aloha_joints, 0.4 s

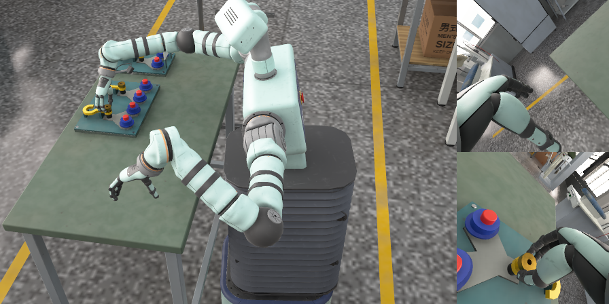R joints 77 52 -58 57 131 -77 -34, 652 -236 867, 0 0 -100, 39 92 0, 24, tips 13 21 105, 18 59 105, 3 56 105. L joints -10 89 56 119 125 -107 61, 393 427 1088, 0 0 -100, -100 0 0, 81, tips 13 10 103, 18 -89 104, 3 -89 105. Torso joints 186. Base. Camera 100 1316 2022, 5 -75 -66, -100 -4 -2
[-0.169, 1.552, 0.983, 2.085, 2.179, -1.863, 1.058, 1.00, 0.013, 0.010, 0.103, 0.018, -0.089, 0.104, 0.003, -0.089, 0.105, 1.344, 0.914, -1.004, 0.991, 2.288, -1.337, -0.592, 0.30, 0.013, 0.021, 0.105, 0.018, 0.059, 0.105, 0.003, 0.056, 0.105, 0.186, 0.000, 0.000, 0.000]

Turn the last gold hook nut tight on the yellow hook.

[-0.170, 1.550, 0.987, 2.086, 2.180, -1.866, 1.060, 1.00, 0.013, 0.010, 0.103, 0.018, -0.089, 0.104, 0.003, -0.089, 0.105, 1.340, 0.908, -0.991, 0.984, 2.295, -1.357, -0.616, 0.10, 0.013, 0.029, 0.103, 0.018, 0.055, 0.105, 0.004, 0.055, 0.105, 0.186, 0.000, 0.000, 0.000]
